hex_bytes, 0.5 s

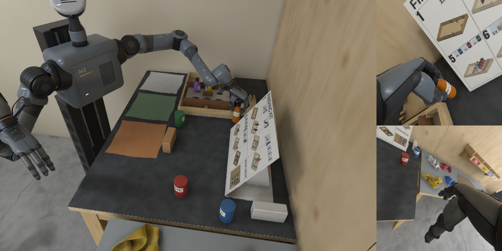R -483 612 545, 0 100 0, 78 0 -62, 96, tips 17 -13 122, 29 106 123, 6 107 125, -18 107 121. L 267 758 1040, -1 100 0, -99 -1 15, 32, tips 17 -22 123, 26 -70 125, 6 -70 124, -13 -42 57. Base. Camera 1679, 1 64 77, 100 -1 0

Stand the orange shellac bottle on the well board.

8008008008008008000008008008008008008008008008008008008006EC8734848068038B3D23800800800800800800800800800800800800800800800
